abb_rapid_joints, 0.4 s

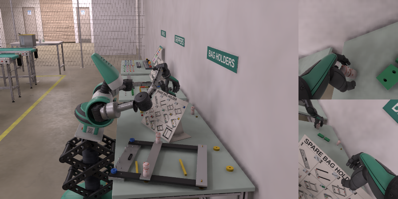R joints 122 18 -67 78 82 -87 27, 582 30 296, 0 0 -100, 83 56 0, 45, tips 15 17 124, 21 76 125, 4 76 125, -13 77 122, -28 79 109. L joints 110 60 -98 54 77 -54 30, 681 563 33, 0 0 -100, -87 -50 0, 54, tips 15 -12 124, 23 -82 125, 6 -82 125, -10 -40 66, -21 -39 60. Torso joints 133. Base. Camera 272 -1842 821, 8 95 -30, 100 -8 0
T_ROB_R: MoveAbsJ [121.7,18.3,-67.1,78.1,82.1,-87.1,26.8], vmax, fine, tool0;
T_ROB_R: g_MoveTo 44.5;
T_ROB_R: Set_thumb [15.0,16.8,124.3];
T_ROB_R: Set_index [21.0,76.4,125.0];
T_ROB_R: Set_middle [3.6,76.3,125.1];
T_ROB_R: Set_ring [-12.9,76.8,122.0];
T_ROB_R: Set_little [-27.6,78.8,108.9];
T_ROB_L: MoveAbsJ [109.9,60.0,-98.4,54.2,77.0,-53.7,30.2], vmax, fine, tool0;
T_ROB_L: g_MoveTo 54.3;
T_ROB_L: Set_thumb [14.7,-12.3,124.0];
T_ROB_L: Set_index [23.5,-81.5,125.4];
T_ROB_L: Set_middle [6.2,-81.6,125.1];
T_ROB_L: Set_ring [-9.6,-40.3,65.7];
T_ROB_L: Set_little [-20.9,-38.9,59.6];
Set_torso [133.5];
Set_base [0.0,0.0,0.0];

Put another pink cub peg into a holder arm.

T_ROB_R: g_MoveTo 44.9;
T_ROB_R: Set_thumb [15.1,16.9,124.3];
T_ROB_R: Set_index [21.0,77.0,125.3];
T_ROB_R: Set_middle [3.6,76.4,125.1];
T_ROB_R: Set_ring [-12.6,76.4,121.9];
T_ROB_R: Set_little [-27.7,78.8,108.9];
T_ROB_L: MoveAbsJ [109.1,60.1,-98.4,54.2,76.8,-52.9,30.6], vmax, fine, tool0;
T_ROB_L: g_MoveTo 54.5;
T_ROB_L: Set_thumb [14.9,-11.9,124.0];
T_ROB_L: Set_index [23.4,-81.7,125.4];
T_ROB_L: Set_middle [6.2,-81.9,125.0];
T_ROB_L: Set_ring [-9.7,-40.4,65.7];
T_ROB_L: Set_little [-20.6,-38.9,59.7];
